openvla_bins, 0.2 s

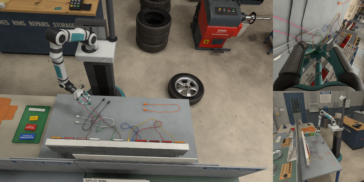R -404 97 1539, 69 64 34, 20 28 -94, 7, tips 0 -16 145, 7 -5 140, 6 6 140, -5 7 141, -16 2 143. Base. Camera 2393, 4 -54 -84

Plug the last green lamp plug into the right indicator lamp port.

111 137 119 126 145 152 0 128 128 128 128 129 129 128 128 128 128 128 128 128 127 128 128 128 128
